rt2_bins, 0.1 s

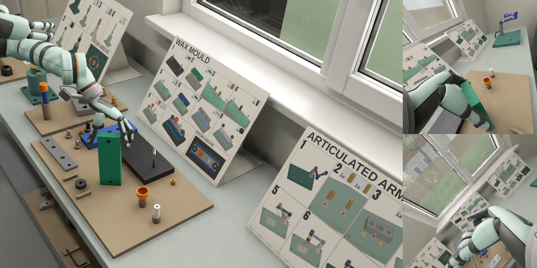R 352 100 502, 20 96 -18, 88 -26 -40, 81, tips 13 -10 103, 18 89 104, 3 90 105. L 501 141 151, -12 -36 -93, -96 29 1, 80, tips 13 7 104, 18 -86 105, 3 -85 105. Camera 419 -736 827, 28 76 -59, 95 -29 9

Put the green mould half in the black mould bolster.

0 128 128 128 128 128 128 0 128 128 128 128 128 128 128 128 128 128 128 125 114 132 128 0 128 128 128 128 128 128 128 128 128
